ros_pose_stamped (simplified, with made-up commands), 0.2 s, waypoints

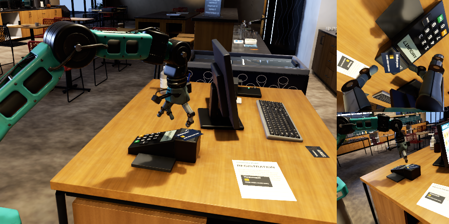R 480 -434 137, 11 -9 -99, 61 79 0, 60, tips 0 -38 115, 19 81 113, 0 37 116, -19 86 108. Camera -429 -573 517, 92 18 -36, 20 -98 2
pose: {position: {x: 0.4795, y: -0.4336, z: 0.1374}, orientation: {x: 0.321, y: 0.945, z: -0.024, w: 0.065}}
gripper: {position: 0.0597}
thumb: {thumb_x: 0.0000, thumb_y: -0.0376, thumb_z: 0.1148}
index: {index_x: 0.0193, index_y: 0.0808, index_z: 0.1132}
middle: {middle_x: 0.0000, middle_y: 0.0369, middle_z: 0.1158}
ring: {ring_x: -0.0193, ring_y: 0.0864, ring_z: 0.1083}

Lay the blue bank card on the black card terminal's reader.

pose: {position: {x: 0.4549, y: -0.4103, z: 0.1547}, orientation: {x: 0.321, y: 0.945, z: -0.023, w: 0.064}}
gripper: {position: 0.0604}
thumb: {thumb_x: 0.0000, thumb_y: -0.0377, thumb_z: 0.1142}
index: {index_x: 0.0193, index_y: 0.0861, index_z: 0.1079}
middle: {middle_x: 0.0000, middle_y: 0.0368, middle_z: 0.1160}
ring: {ring_x: -0.0193, ring_y: 0.0865, ring_z: 0.1079}
